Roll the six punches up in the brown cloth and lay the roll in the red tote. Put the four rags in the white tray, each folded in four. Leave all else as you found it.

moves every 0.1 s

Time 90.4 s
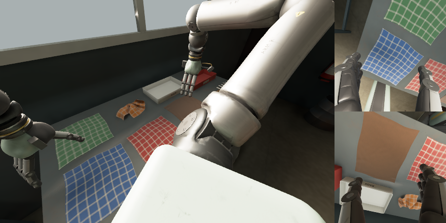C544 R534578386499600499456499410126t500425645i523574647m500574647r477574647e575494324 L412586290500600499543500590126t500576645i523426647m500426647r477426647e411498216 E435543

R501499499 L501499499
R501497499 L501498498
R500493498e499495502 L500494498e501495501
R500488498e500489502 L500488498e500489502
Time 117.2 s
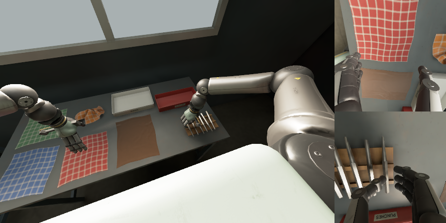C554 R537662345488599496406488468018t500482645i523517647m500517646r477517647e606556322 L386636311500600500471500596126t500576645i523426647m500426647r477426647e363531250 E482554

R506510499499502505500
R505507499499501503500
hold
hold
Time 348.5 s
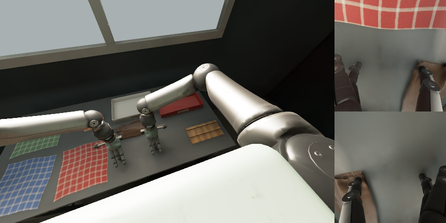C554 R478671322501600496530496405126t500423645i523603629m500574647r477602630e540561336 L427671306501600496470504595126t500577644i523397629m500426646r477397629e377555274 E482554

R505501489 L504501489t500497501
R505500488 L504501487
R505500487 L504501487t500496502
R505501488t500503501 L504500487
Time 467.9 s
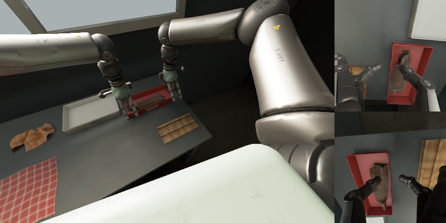C554 R505614378500600500546500411040t500470645i523603629m500528646r477603629e562519335 L447614348500600500455500589040t500529645i523400632m500471647r477398629e405519291 E482554

hold
L500499499
R499500500 L500499500
hold
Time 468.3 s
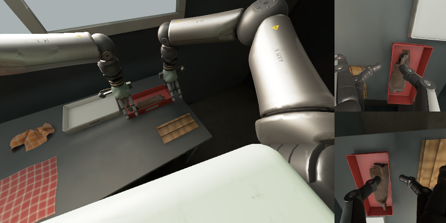C554 R504614378500600500546500411040t500470645i523603629m500528646r477603629e561519335 L447614349500600500455500589040t500529645i523400632m500471647r477398629e405519291 E482554

hold
hold
Lt500503501i500497498m500498501r500501501
Lt500514504i500504503m500487503r500508506
Lt500526504i500512508m500471503r500518512
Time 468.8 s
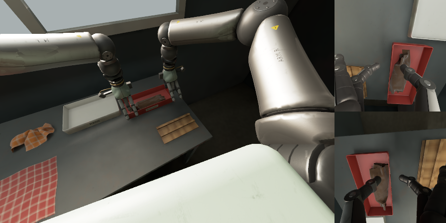C554 R504614378500600500546500411040t500470645i523603629m500528646r477603629e561519335 L447614349500600500455500589053t500536647i523402633m500465649r477401632e405519291 E482554

Lt500537501i500521513m500465500r500524515
Lt500534498i500522512m500467497r500521512
Lt500524496m500479496
Lt500514496
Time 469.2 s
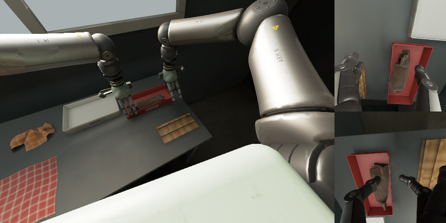C554 R504614378500600500546500411040t500470645i523603629m500528646r477603629e561519335 L447614349500600500455500589124t500570647i523424646m500429647r477424646e405519291 E482554

hold
hold
Rt500498501i500499501m500502501r500499501
Rt500487504i500492506m500513503r500492506
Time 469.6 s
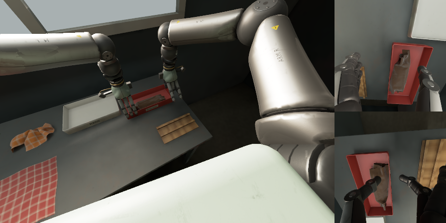C554 R504614378500600500546500411042t500469645i523602629m500529647r477602630e561519335 L447614349500600500455500589126t500575645i523426646m500427647r477425646e405519291 E482554

Rt500474505i500482513m500530504r500484512
Rt500463501i500475515m500535501r500476514
Rt500466498i500478512m500533497r500478512
Rm500521496
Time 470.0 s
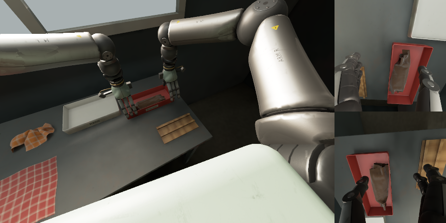C554 R504614378500600500546500411114t500434648i523578645m500566649r477578645e561519335 L447614349500600500455500589126t500575645i523426646m500427647r477425646e405519291 E482554

Rt500486496
hold
Rr500499500
R498500494500501500500t500501499i500495501m500497500r500496500 L498500495t500497500i500504500m500503500r500504500
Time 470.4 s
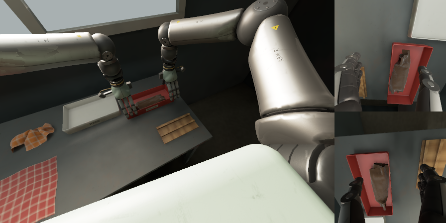C554 R504614378500600500546500411126t500426645i523574646m500573647r477574647e561519335 L447614348500600500455500589126t500575645i523426646m500427647r477425646e405519291 E482554

R495501486t500505500i500492501m500493500r500493500 L496502489500501500500t500493500i500507500m500507500r500508500
R492502478500502500500t500509500i500489500m500490500r500491500 L493503482t500490500i500510500m500510500r500510500
R489504470500502500500t500510500i500489500m500490500r500490500 L490505476500502500500t500489500i500510500m500511500r500510500
R487505466500503500500t500509499i500490499m500490499r500490499 L489505473500503500500t500491500i500511500m500510500r500510500
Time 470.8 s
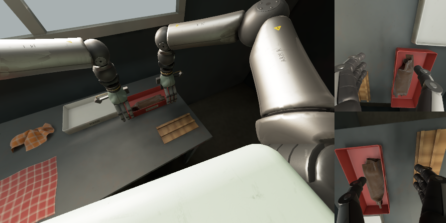C554 R500616368500600500543500410109t500435646i523561647m500562647r477562647e563520335 L443616341500600500457500590108t500564646i523438647m500439647r477438647e399519288 E482554

R487505465500503500500t500507499i500490499m500490499r500489499 L489506472500503500500t500493500i500511500m500511500r500511500
R487505466500502500500t500506500i500489500m500490500r500489500 L489506472500502500500t500494500i500511500m500511500r500511500
R487505465500502500500t500506500i500489500m500490500r500489500 L489506472500502500500t500494499i500511500m500511500r500511500e482500486
R487505466500503500500t500507500i500489500m500489500r500489500 L489506473500503500500t500493499i500512500m500511500r500511500
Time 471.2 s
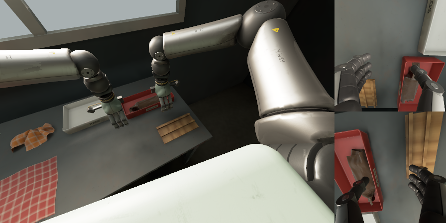C554 R495618356500600501540500408092t500441645i523550647m500551647r477551647e562521336 L439619331500600500460500592091t500558646i523449647m500450647r477449647e390520282 E482554

R487505465499503501500t500508500i500488500m500488500r500488500 L489506472500503500500t500493499i500512500m500511500r500511500
R487506465499502500500t500509500i500488500m500488500r500488500 L489506472499503500500t500492500i500512500m500511500r500512500
R487506465500502500500t500510499i500488500m500488500r500488500 L489506472499503500500t500491500i500511500m500511500r500512500
R487505465500503500500t500510500i500488500m500488500r500488500 L489506472500502500500t500490500i500512500m500512500r500512500
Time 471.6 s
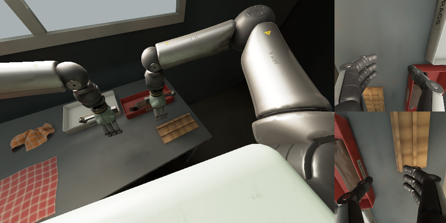C554 R489621339500600500536500407067t500451645i523535646m500536647r477536646e558523337 L433622318500600500465500594068t500549645i523464647m500464647r477464647e382521275 E482554

R487505466500503500500t500510500i500488500m500488500r500488500e486502501 L490505473500502500500t500489500i500512500m500512500r500512500
R487505466500503500500t500510500i500490500m500489500r500489500e482502500 L490505473500503500500t500490500i500511500m500512500r500512500
R488505465t500510500i500495500m500495500r500495500e480500499 L490506473500503500500t500490500i500505500m500506500r500505500
R488505466499502501500t500511500i500496500m500495500r500496500e480494497 L490506473500502500500t500489500i500504500m500505500r500505500
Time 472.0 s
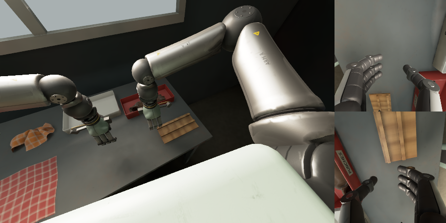C554 R483624325500600500532500405046t500462645i523525646m500525647r477525646e551523337 L429625306501600501468500595045t500538645i523475647m500475647r477475647e375523268 E482554

R488505467499503501500t500512500i500498500e478494496 L490506474499502500500t500488500
R491504472t500512500m500498500 L492504477499502501500t500488500
R493503479500501500500t500508498i500495499m500495499r500495499 L494503482500502501500t500492498i500505499m500505499r500505499
R496502487500501500500t500501500i500499500m500499500r500499500 L497502490t500499500i500501500m500500499r500500499
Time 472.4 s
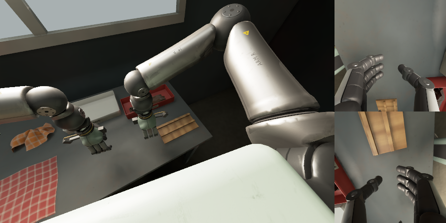C554 R479626315500600500530500404030t500473645i523521646m500522646r477522646e543522336 L425627298500600500471500596030t500526645i523478646m500479647r477478647e370524261 E482554

R499501494t500502500i500501500m500501500 L500500496t500498500m500499500r500499500
Rt500508498i500498499m500497499r500497499
Rt500519494i500492498m500492498r500492498 Lt500498500i500499500
Rt500501500i500501500m500501500r500501500 Lt500498500
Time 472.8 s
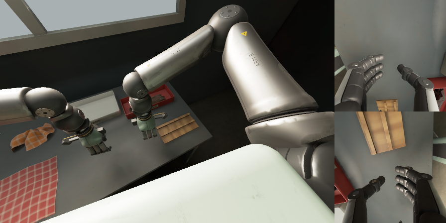C554 R478626314500600500529500404017t500482642i523518645m500518645r477518645e541523335 L425627297500600500471500596031t500526645i523478647m500477647r477477647e369525260 E482554

Rr500504501
hold
R502499500i500503501
hold
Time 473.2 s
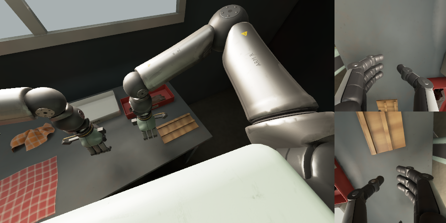C554 R479626314500600500529500404028t500476644i523523646m500522646r477523646e541523336 L425627297500600500471500596030t500525645i523477647m500477647r477477647e370525260 E482554

hold
hold
L501500500
B500504501
B499512503
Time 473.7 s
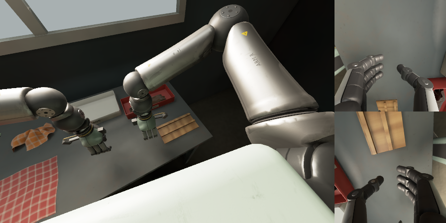C554 R478626314500600500529500404029t500476645i523523647m500523646r477523646e541523335 L425627297500600500471500596030t500525645i523477647m500477647r477477647e369525261 E482554

B498522505
B497530507
B497538509
B496546511
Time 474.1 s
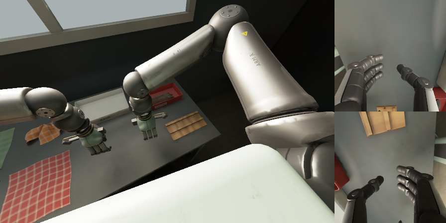C554 R478626314500600500529500404029t500476645i523523647m500523646r477523646e544523336 L425627297500600500471500596030t500525645i523477647m500477647r477477647e371525262 E482554

B495552512
B495557513
B494560514
B494564515
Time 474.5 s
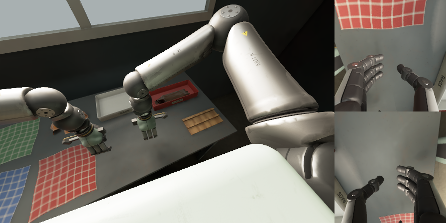C554 R479626314500600500529500404029t500476645i523523647m500523646r477523646e545523336 L425627297500600500471500596030t500525645i523477647m500477647r477477647e373525262 E482554

B494566515
B494567516
L501499499 B493567516
B494565516
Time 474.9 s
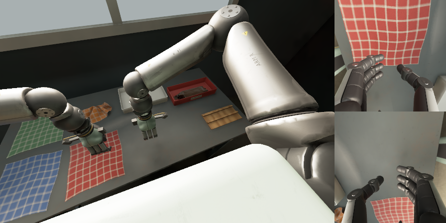C554 R479626314500600500529500404029t500476645i523523647m500523646r477523646e546523337 L425627297500600500471500596030t500525645i523477647m500477647r477477647e374525263 E482554

B494562515
B494559514
B495554512
B496549511
